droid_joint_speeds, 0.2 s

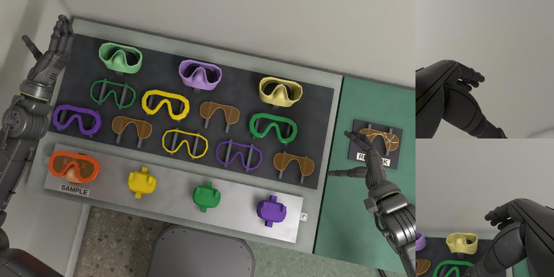R joints 45 74 -31 120 -103 48 -111, 524 -232 262, 21 71 -67, 98 -20 9, 81, tips 13 -10 103, 18 89 104, 3 90 105, -11 90 102, -24 88 86. L joints 49 77 -39 98 11 -11 -12, 633 460 358, 86 51 4, -49 85 -20, 81, tips 13 10 103, 18 -89 104, 3 -90 105, -11 -90 102, -24 -88 86. Torso joints 652. Base. Camera 367 61 1146, 14 2 -99, 21 -98 1

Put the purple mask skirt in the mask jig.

[0.00, 0.01, 0.00, 0.01, 0.00, 0.00, 0.01, 0.00, 0.000, 0.000, 0.000, 0.000, 0.000, 0.000, 0.000, 0.000, 0.000, 0.000, 0.000, 0.000, 0.000, 0.000, 0.000, 0.68, -0.54, -0.97, -0.44, -1.33, 0.58, -1.61, 0.00, 0.000, 0.000, 0.000, 0.000, 0.000, 0.000, 0.000, 0.000, 0.000, 0.000, 0.000, 0.000, 0.000, 0.000, 0.000, 0.001, 0.000, 0.000, 0.00]
